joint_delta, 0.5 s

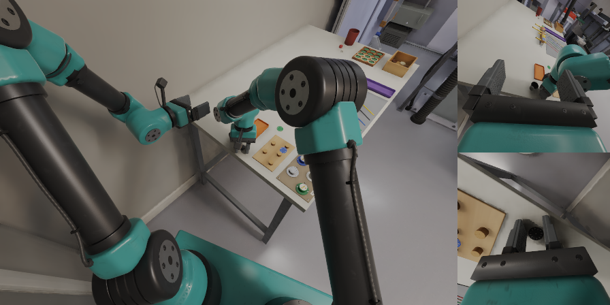R joints -40 64 91 -13 51 33, 522 166 16, -21 -7 -97, -32 95 0, 31. L joints 34 19 131 116 58 24, 501 335 206, 91 -38 -16, -33 -91 26, 94. Camera 37 27 691, 54 22 -81, 38 -93 0

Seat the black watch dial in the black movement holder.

R489488526452478529494
